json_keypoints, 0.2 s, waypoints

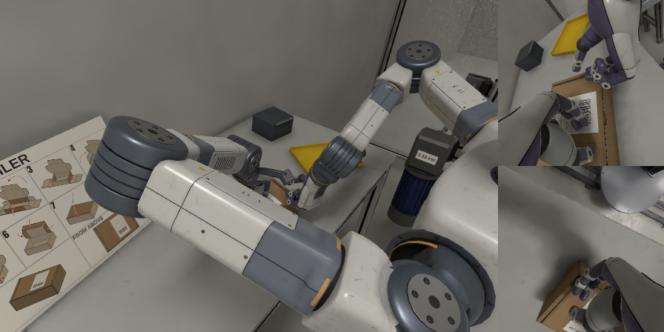R 476 -93 97, 90 -6 -43, -43 5 -90, 14, tips 15 32 125, 24 61 125, 6 61 125, -10 40 66, -22 39 59. L 493 22 81, -3 8 -100, -40 91 8, 29, tips 15 -25 125, 23 -68 125, 6 -69 125, -10 -40 66, -22 -39 60. Base. Camera 32 507 675, 59 -57 -57, -66 -75 7
{"right": {"points": [368.1, -85.8, 149.4, 483.3, -93.3, 112.7, 468.8, -91.7, 82.3], "thumb": [15.3, 32.4, 124.6], "index": [24.2, 61.5, 125.2], "middle": [6.4, 60.7, 125.3], "ring": [-9.6, 40.1, 65.7], "little": [-21.5, 39.0, 59.4]}, "left": {"points": [495.8, 12.4, 200.4, 483.1, 44.5, 82.9, 502.5, -0.1, 78.8], "thumb": [15.4, -24.9, 124.8], "index": [23.3, -67.9, 125.2], "middle": [6.3, -69.4, 125.0], "ring": [-9.8, -40.3, 66.4], "little": [-21.6, -38.9, 60.0]}, "base": [0.0, 0.0, 0.000]}

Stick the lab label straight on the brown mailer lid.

{"right": {"points": [369.8, -86.9, 137.9, 488.1, -95.4, 107.9, 467.7, -93.7, 64.8], "thumb": [15.3, 31.8, 124.6], "middle": [8.5, 89.2, 129.1], "ring": [-9.7, 40.1, 65.6], "little": [-21.4, 39.1, 59.4]}, "left": {"points": [489.0, 13.5, 187.0, 472.3, 50.3, 70.9, 493.4, 1.2, 64.7], "thumb": [15.4, -24.7, 124.8], "index": [24.8, -72.3, 126.6], "middle": [7.1, -74.4, 127.5], "ring": [-9.8, -40.3, 66.5], "little": [-21.4, -39.0, 60.1]}}
